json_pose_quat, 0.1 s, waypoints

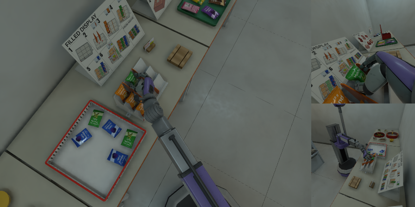R 883 -99 133, 82 27 -51, 38 -91 14, 40, tips 15 19 122, 24 74 123, 7 74 123, -8 31 78, -18 32 71. Base. Camera 446 114 1097, 27 -21 -94, -60 -80 1
{"arm": {"position": [0.883, -0.099, 0.133], "rotation": [0.038, -0.844, -0.204, -0.494], "gripper": 0.040, "thumb": [0.015, 0.019, 0.122], "index": [0.024, 0.074, 0.123], "middle": [0.007, 0.074, 0.123], "ring": [-0.008, 0.031, 0.078], "little": [-0.018, 0.032, 0.071]}, "base": [0.000, 0.000, 0.000]}

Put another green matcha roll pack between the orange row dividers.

{"arm": {"position": [0.870, -0.104, 0.145], "rotation": [0.038, -0.844, -0.199, -0.498], "gripper": 0.043, "thumb": [0.015, 0.018, 0.122], "index": [0.024, 0.076, 0.123], "middle": [0.007, 0.077, 0.123], "ring": [-0.009, 0.031, 0.078], "little": [-0.017, 0.032, 0.070]}, "base": [0.000, 0.001, 0.000]}
